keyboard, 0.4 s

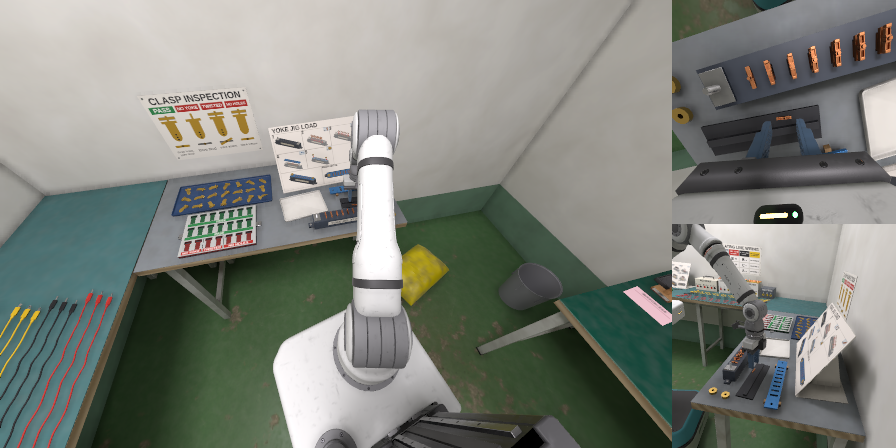R 86 717 741, -1 100 -1, -100 -1 -5, 34. Camera 766, 0 77 64, 100 0 0

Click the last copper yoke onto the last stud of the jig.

> f9
